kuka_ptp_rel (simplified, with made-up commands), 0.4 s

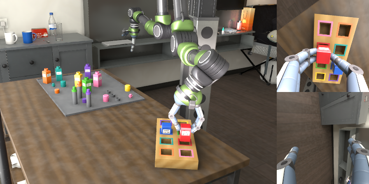R joints 66 -17 125 0 -109 0, 224 -539 121, 26 -58 -77, 31 -71 63, 126, tips 0 -75 146, 12 74 147, -12 74 147. L joints 90 24 74 40 -103 85, 147 740 94, -1 1 -100, 98 -20 -1, 29, tips 0 25 145, 12 -22 146, -12 -22 146. Torso joints 677. Base. Camera 430 1627 574, -12 -92 -36, -99 12 2

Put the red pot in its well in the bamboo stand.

L: PTP_REL {A1 0.16, A2 -0.46, A3 -1.04, A4 -0.22, A5 1.45, A6 -1.42}
L: GRIP(14.6)
